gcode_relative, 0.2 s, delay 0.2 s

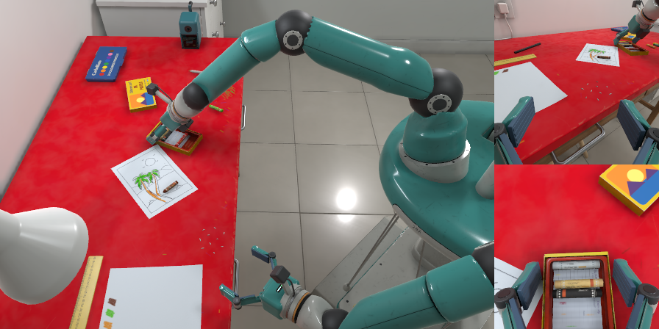R 445 -766 19, 23 -59 -78, -93 -36 0, 85. L 591 -269 67, 16 -97 -17, -99 -17 0, 96. Camera 830 12 843, -44 -47 -76, -73 69 0

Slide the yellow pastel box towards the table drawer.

T1 G91 G1 X0.0 Y0.0 Z0.0 A0.0 B0.0 C0.0 S73.0
